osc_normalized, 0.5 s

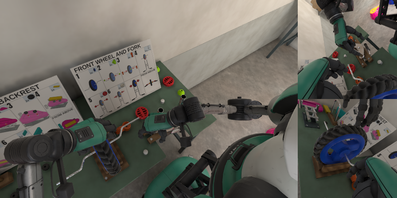R 325 92 195, -7 17 -98, 77 64 5, 43, tips 15 5 125, 15 82 125, 6 44 74, -10 40 66, -21 39 60. L 399 256 290, 17 -2 -99, 12 99 0, 88, tips 15 5 124, 21 -98 125, 4 -99 125, -12 -99 122, -28 -99 105. Base. Camera 193 259 804, 38 -39 -84, -65 -75 5

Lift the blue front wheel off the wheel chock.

[0.322, -0.483, 0.380, 0.194, 0.058, -0.336, 0.25, 0.000, 0.017, 0.001, 0.000, 0.005, 0.000, 0.001, 0.000, 0.000, 0.000, 0.007, 0.000, -0.002, -0.006, 0.000, 0.000, 0.000, 0.000, 0.000, 0.000, 0.000, -0.83, 0.000, 0.000, 0.000, 0.000, 0.000, 0.000, 0.000, 0.000, 0.000, 0.000, 0.000, 0.000, 0.000, 0.000, 0.000, 0.000, 0.000, 0.000]
